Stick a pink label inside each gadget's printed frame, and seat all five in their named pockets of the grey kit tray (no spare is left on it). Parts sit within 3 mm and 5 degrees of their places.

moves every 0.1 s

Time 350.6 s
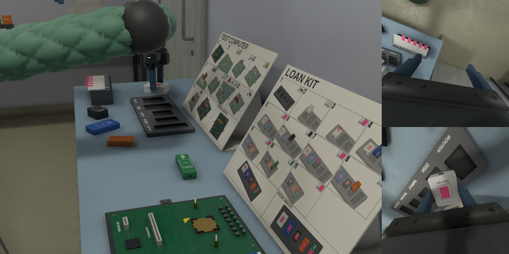C521 R468592596500600499522501598058e470523470 L365525669500600500459500591110e240488669

R500506541501465500500
R500509530500471500500e493513537
R500510519500478499500
R501508507501487499500
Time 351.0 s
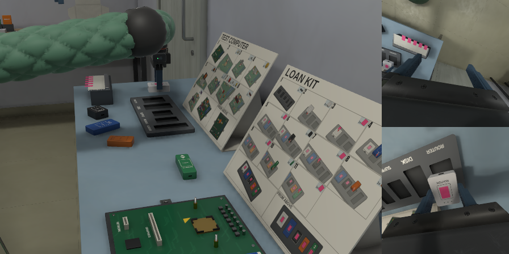C521 R468596610500600499479501598058e468527484 L365525669500600500459500591110e240488669

R500506501501493500500
hold
hold
hold
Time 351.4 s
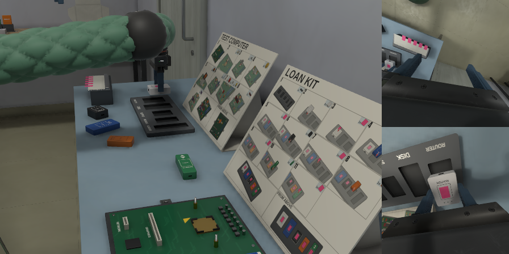C521 R468598611500600500472500596058e468529485 L365525669500600500459500591110e240488669

hold
R500498498
hold
hold
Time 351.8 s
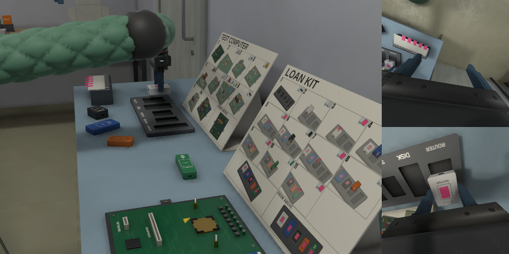C521 R468598611500600500473500596058e468529485 L365525669500600500459500591110e240488669

R499498498
hold
hold
R494502497
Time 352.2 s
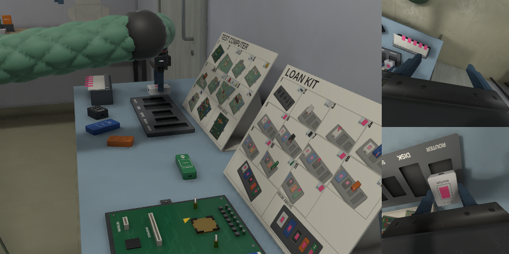C521 R468598611500600500473500596058e468529484 L365525669500600500459500591110e240488669

R489507495
R488509495
R490508495
R494507497
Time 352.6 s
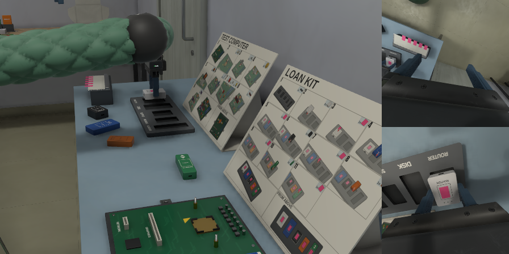C521 R464603609500600500473500596058e468531483 L365525669500600500459500591110e240488669

R497506498
R499506499
R500506499
R500506499
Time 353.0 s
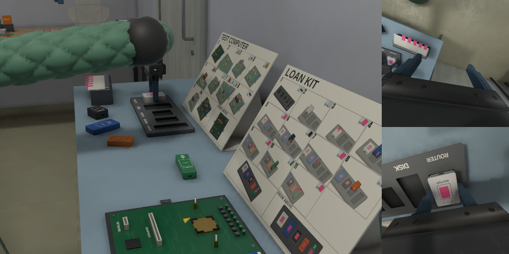C521 R463606609500600500473500596058e469532483 L365525669500600500459500591110e240488669

R499506499
hold
hold
R499500499500499500510
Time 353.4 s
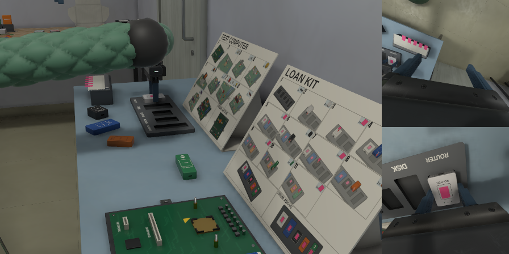C521 R463607609500600500473500596058e469533484 L365525669500600500459500591110e240488669

hold
hold
hold
R500496498
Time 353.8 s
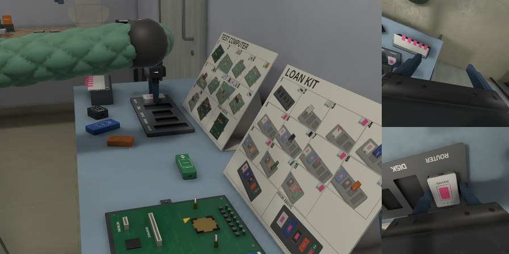C521 R463608609500600500472500596068e469534484 L365525669500600500459500591110e240488669

R500490498
R498482499
R493474500
R486470500500501500500
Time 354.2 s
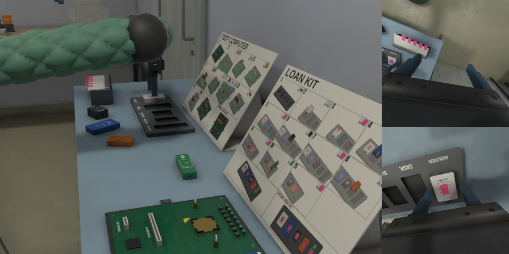C521 R461600609500600500472500596068e468531483 L365525669500600500459500591110e240488669

R472475501
R458483503500501500500e494490515
R451489504500502500500e493491518
R451489504
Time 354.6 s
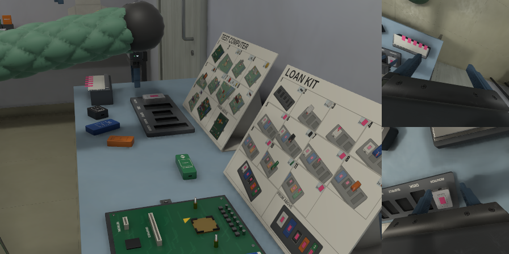C521 R444593611500600500474500597068e467524486 L365525669500600500459500591110e240488669

R450489504500501500500
R451490504500502500500
R450490504
R452490503
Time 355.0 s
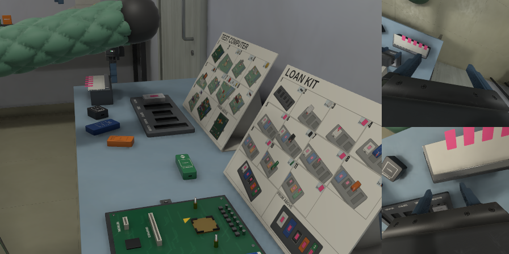C521 R423590613501600500476500597068e464521493 L365525669500600500459500591110e240488669

R452490503500501501500e489493524
R456490503500502501500
R462491503
R472493501500501500500
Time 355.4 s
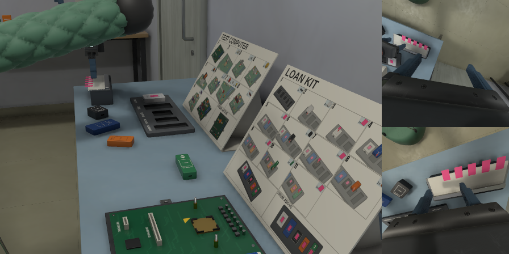C521 R406586615500600500478500598068e460517501 L365525669500600500459500591110e240487669

R482496500
R490497500
R495498499
hold
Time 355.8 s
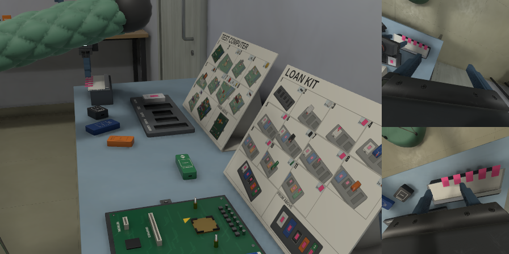C521 R402586615500600500478500598068e458516503 L365525669500600500459500591110e240487669

hold
hold
R495506498500500500460
R490514497500500500460
R490517497500500500461
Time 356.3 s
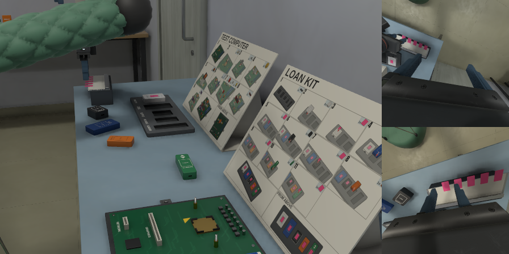C521 R399590615500600499478501598032e458517504 L365525669500600500459500591110e240487669

R492516497
R495514498501500500500
R498511499
R500507499
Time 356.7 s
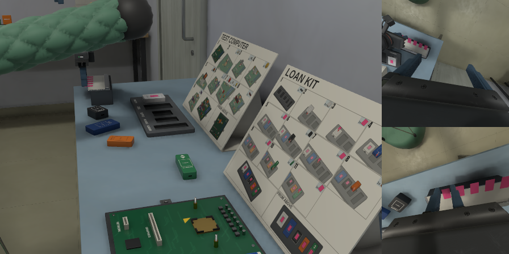C521 R398596615500600500478500598025e458521505 L365525669500600500459500591110e240487669

R500503498
R499501498
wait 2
R500498499
R500498499500500500491
hold
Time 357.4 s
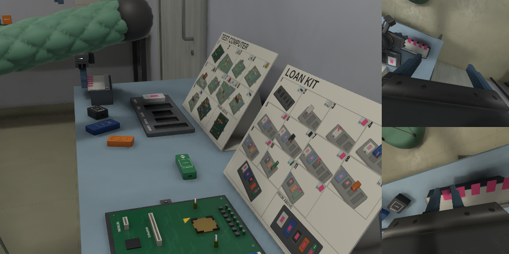C521 R398597615500600500478500598025e459522505 L365525669500600500459500591110e240487669

hold
hold
hold
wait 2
R500497499500500500496
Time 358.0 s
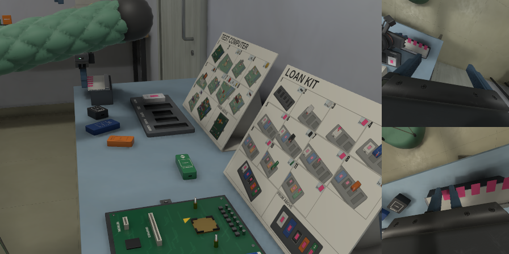C521 R398597615500600500478500598020e459522505 L365525669500600500459500591110e240487669

R500494499
R499489499
R500484498500501500500
R502477492500505500500e500488494
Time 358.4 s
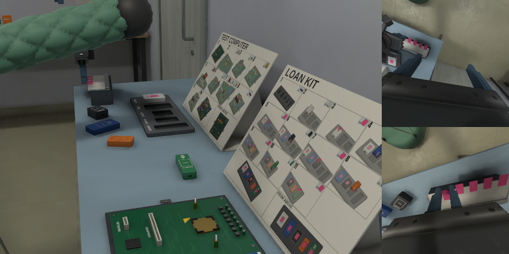C521 R398592614500600500480500598020e458520505 L365525669500600500459500591110e240487669

R505475485500511500500
R510484474500523500500
R514496466500533500500
R517502461500539500500
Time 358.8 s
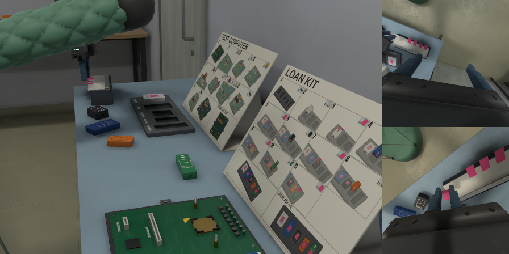C521 R403587603500600500517500599020e461513494 L365525669500600500459500591110e240487669

R517503461500539500500e509492467
R517503461500539500500e508491465
R515503462500539500500e507493466
R516503462500539500500e506494466
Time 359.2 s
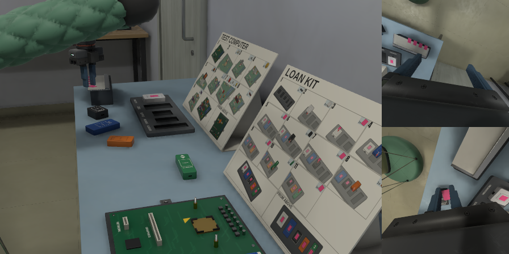C521 R410589587500600500569500573020e465509478 L365525669500600500459500591110e240488669

R517503461500540500500e506494464
R516503461500539500500e504495465
R516503461500540500500e503494464
R516504461499539500500e502495464
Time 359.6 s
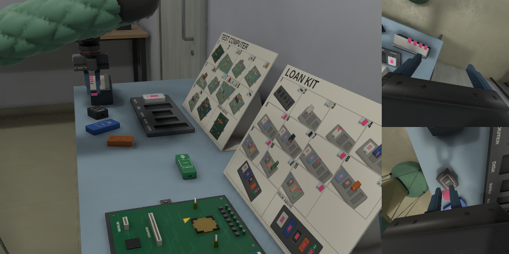C521 R417591571500600500597500523020e467505461 L365525669500600500459500591110e240488669

R516503462499538500500e502496463
R517503461500539500500e500497462
R516503462500539500500e499496462
R516503462500538500500e498497462
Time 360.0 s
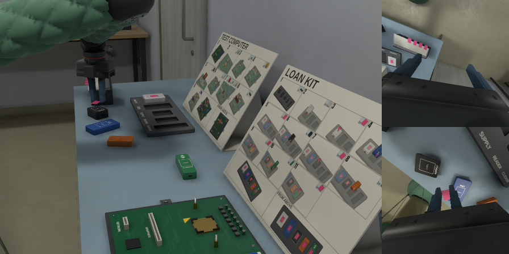C521 R424593555500600500594500466020e466502443 L365525669500600500459500591110e240488669

R514503466500535500500e497499468
R512502471500530500500e497500473
R509501478499522500500
R506500485499514500500
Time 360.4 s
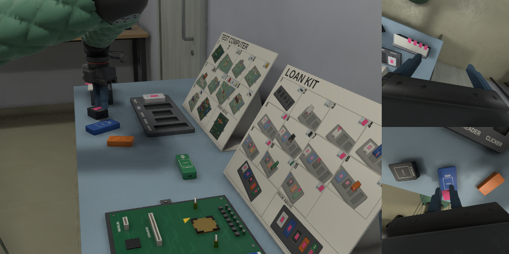C521 R429595544500600500574500432020e465501429 L365525669500600500459500591110e240488669

R503501490500509500500
hold
hold
hold
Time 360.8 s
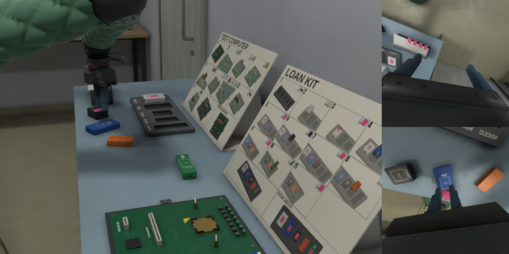C521 R430595542500600500570500428020e464501427 L365525669500600500459500591110e240488669

R502507501
R504515503
R504520504500501500500
R503518504
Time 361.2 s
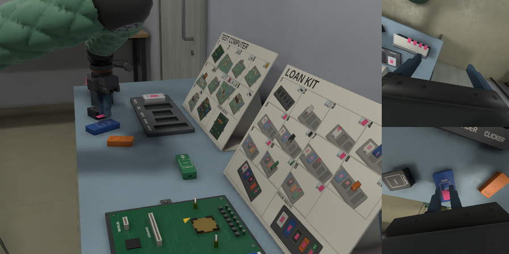C521 R431602544500600500569500428020e466505429 L365525669500600500459500591110e240488669

R502515502e504507511
R500511499
R499506499
R499504499
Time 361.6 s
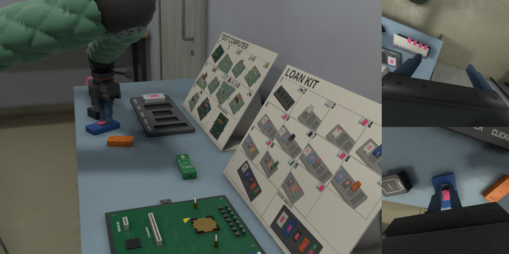C521 R432606544500600500569500428020e467507431 L365525669500600500459500591110e240488670

R500501499
hold
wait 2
R499499499500500500510
R499499499500500500507
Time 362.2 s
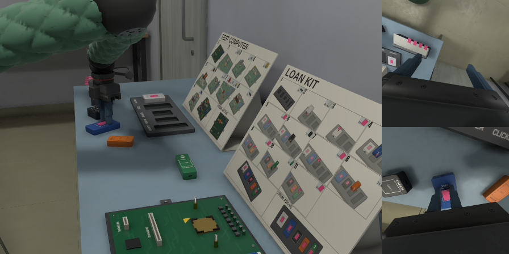C521 R432607544500600500569500428020e467507432 L365525669500600500459500591110e240488669

hold
hold
R499498498
R498496496
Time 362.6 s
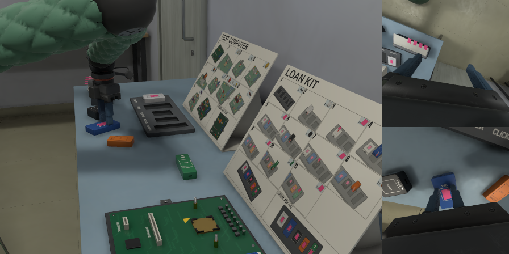C521 R432607544500600500569500428027e467507432 L365525669500600500459500591110e240488669

R495496494
R492497492
R493498493
R496498496
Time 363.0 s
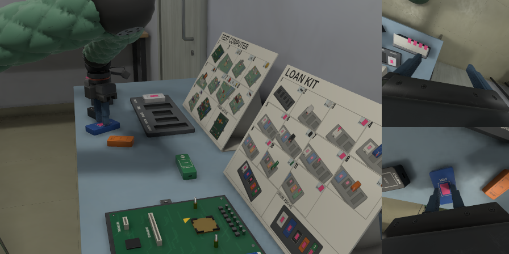C521 R429606542500600500569500428027e467507430 L365525669500600500459500591110e240488669

R499499498
hold
hold
hold
R499499499500500500480
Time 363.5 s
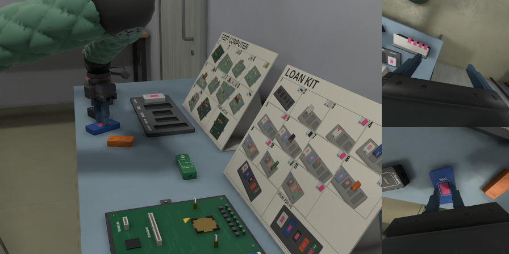C521 R429606542500600500569500428027e467507430 L365525669500600500459500591110e240488669

hold
hold
hold
hold
R500502499
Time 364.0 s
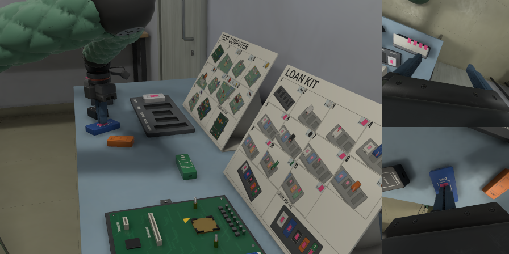C521 R429606542500600500569500428003e467507430 L365525669500600500459500591110e240488669

R500505499
R499504499
hold
R499498499
R499495499
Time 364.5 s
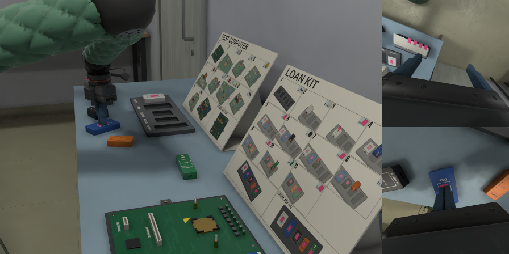C521 R429607542500600500569500428003e467507430 L365525669500600500459500591110e240488670

R499495499
R500496498
hold
hold
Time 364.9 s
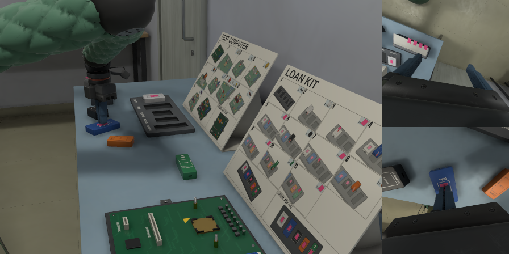C521 R429606542500600500569500428003e467507429 L365525669500600500459500591110e240488669

R499499499500500500540
R499499499500500500540
R499499499500500500540
R500499499500500499540
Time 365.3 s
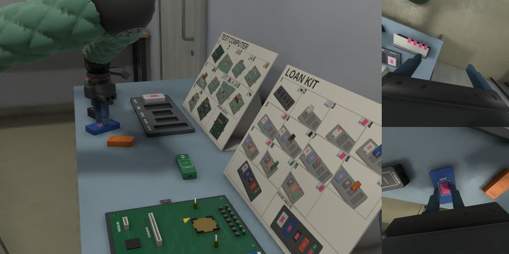C521 R429606542500600500569500428037e467507430 L365525669500600500459500591110e240488669

R500499499500500499540
R499498499500500500524
hold
R500499499
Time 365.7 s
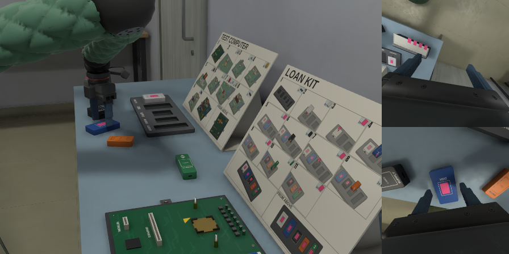C521 R429606542500600499569499428068e467507430 L365525669500600500459500591110e240488669

R500500499
R500502499
R499505499
R499506499
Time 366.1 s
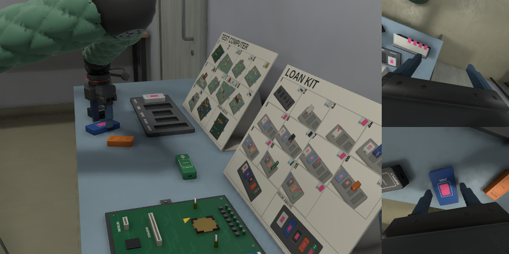C521 R429608542500600499569499428068e467507430 L365525669500600500459500591110e240488669

R500505499
R500502499
hold
hold
R499499499501500500480
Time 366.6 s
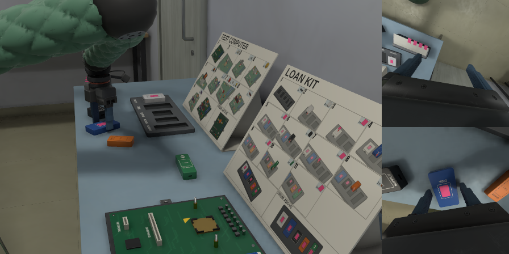C521 R429609542500600499569499428068e467508431 L365525669500600500459500591110e240488669

hold
hold
hold
R500494498e498496504
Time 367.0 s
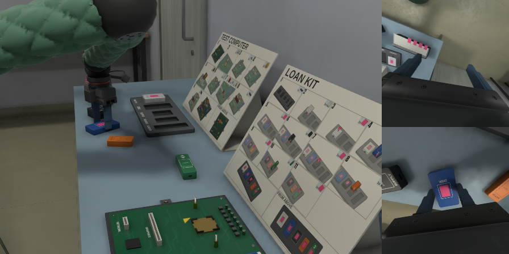C521 R429609542500600500569500428054e467509430 L365525669500600500459500591110e240488669

R500485498500500500491
R501476501500497500490
R504469505500492500500
R509470510500482500500
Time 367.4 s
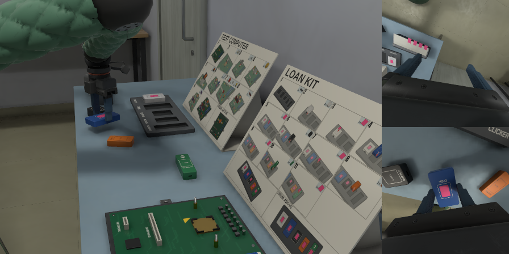C521 R430600543500600500573500432054e466504429 L365525669500600500459500591110e240488669

R516474517500470500500e501499509
R520482522500463500500e503503516
R522486525500460500500e505506519
R522489525500460500500e506510520
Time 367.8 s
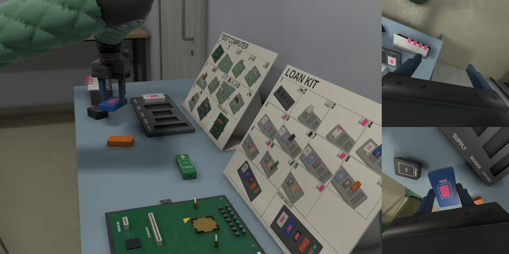C521 R438592552500600499597500476054e466504433 L365525669500600500459500591110e240488669

R522492524501461500500e506513519
R523494525501460499500e506514520
R524495525500459499500e506514524
R523497526500460500500e505513526
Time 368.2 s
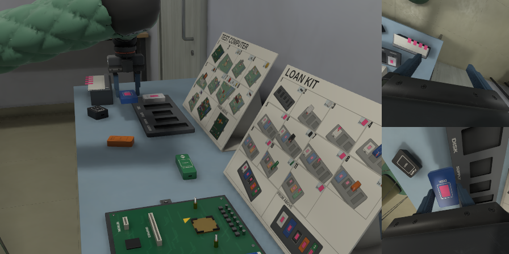C521 R448590563500600500594500534054e468509441 L365525669500600500459500591110e240488669

R524499527500460500500
R524501526501459500500
R524500526501459500500
R523503525500460500500e504518526
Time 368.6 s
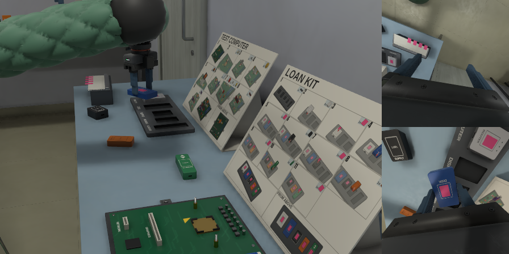C521 R459590575499600500559501581054e470515450 L365525669500600500459500591110e240488669

R522505525500460499500e502515530
R521508524501461499500e502517527
R521511523501462500500e502520527
R518512519500466500500
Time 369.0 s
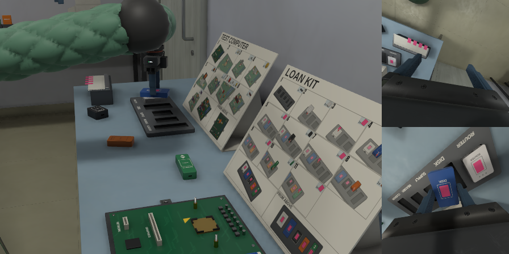C521 R468594586500600500505500600054e471521460 L365525669500600500459500591110e240488669

R514509515500472499500
R509506510501480499500
R505502506501488500500
R503500502500494500500
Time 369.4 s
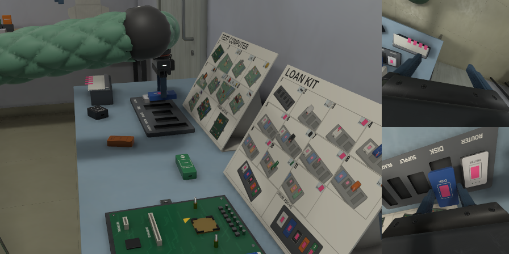C521 R473598591500600500474500597054e471525465 L365525669500600500459500591110e240488669

R501499500
hold
hold
hold
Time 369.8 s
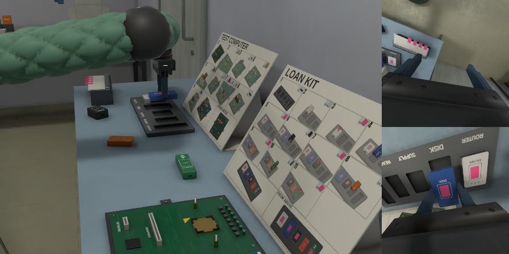C521 R473598591500600500472500596054e471526466 L365525669500600500459500591110e240488669

R494503497
R489508496
R489511496
R491509496
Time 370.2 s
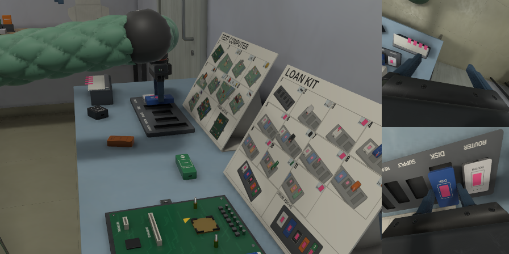C521 R469602590500600500472501596054e472527465 L365525669500600500459500591110e240488669

R495507497
R498506498
R500506499
R499506499
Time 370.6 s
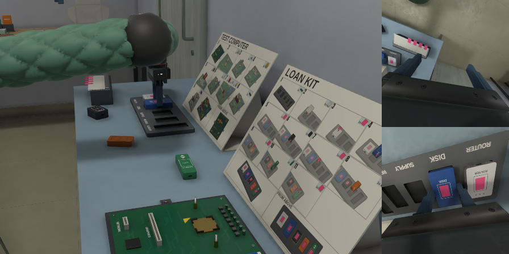C521 R469606590500600500472500596054e472529465 L365525669500600500459500591110e240488669

R499506499501500500500
R499506499
hold
R500500499
hold
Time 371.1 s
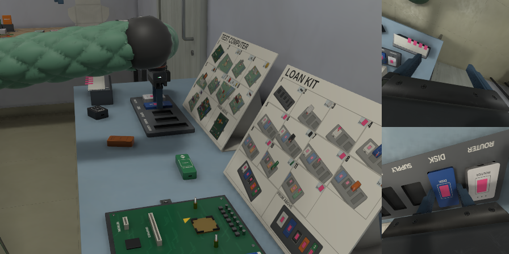C521 R469608590500600500472500596054e472530465 L365525669500600500459500591110e240488669

hold
R500500499500500500510
hold
hold
hold
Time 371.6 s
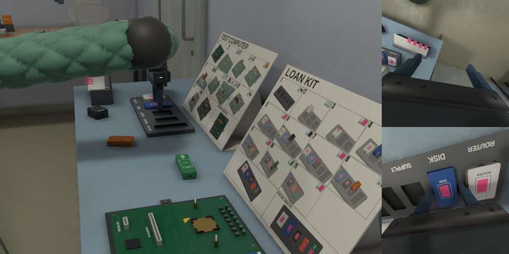C521 R469608590500600500472500596064e472531465 L365525669500600500459500591110e240488669

R499494498
R499485498
R497477500500503500500e498490505
R492471502500507500500e497486507
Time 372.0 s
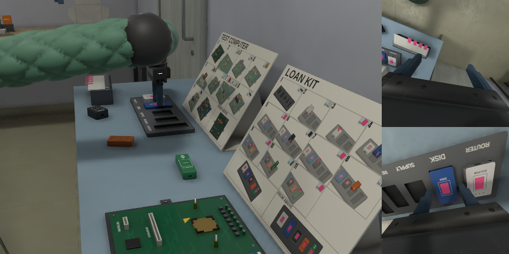C521 R468603590500600500474500597064e472528465 L365525669500600500459500591110e240488669

R485473506500517500500e496486512
R476480510500529500500e495487517
R471488512500537500500e494488522
R469491513500539500500
